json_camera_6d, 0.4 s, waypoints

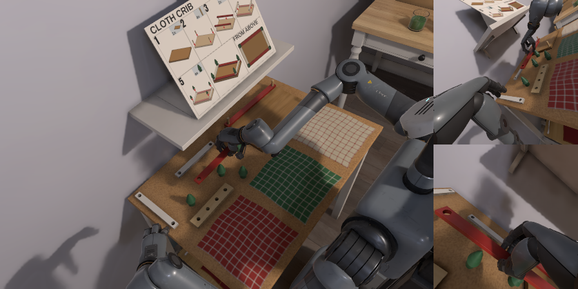R 36 25 1220, -2 57 82, -77 -53 34, 19, tips 17 31 123, 25 66 124, 6 66 124, -13 42 57. L -152 309 947, 5 41 91, 18 89 -41, 96, tips 17 13 122, 29 -106 123, 6 -107 125, -18 -107 121. Base. Camera 1058, -9 -63 -77
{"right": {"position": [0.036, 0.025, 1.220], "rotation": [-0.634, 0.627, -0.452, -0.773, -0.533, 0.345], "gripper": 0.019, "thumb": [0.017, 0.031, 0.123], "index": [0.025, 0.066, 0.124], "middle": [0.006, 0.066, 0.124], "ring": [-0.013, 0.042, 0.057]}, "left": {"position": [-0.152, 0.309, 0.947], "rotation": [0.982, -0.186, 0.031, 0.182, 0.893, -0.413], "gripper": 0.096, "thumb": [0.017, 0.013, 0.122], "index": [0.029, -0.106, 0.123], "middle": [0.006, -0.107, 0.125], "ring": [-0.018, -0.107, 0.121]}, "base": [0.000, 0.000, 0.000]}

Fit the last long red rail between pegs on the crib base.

{"right": {"position": [0.169, -0.058, 1.274], "rotation": [-0.667, 0.607, -0.433, -0.744, -0.502, 0.441], "gripper": 0.004, "thumb": [0.019, 0.047, 0.117], "index": [0.025, 0.058, 0.122], "middle": [0.006, 0.057, 0.121], "ring": [-0.013, 0.041, 0.057]}, "left": {"position": [-0.152, 0.309, 0.947], "rotation": [0.982, -0.185, 0.032, 0.182, 0.892, -0.413], "gripper": 0.096, "thumb": [0.017, 0.013, 0.122], "index": [0.029, -0.106, 0.123], "middle": [0.006, -0.107, 0.125], "ring": [-0.018, -0.107, 0.121]}, "base": [0.000, 0.000, 0.000]}
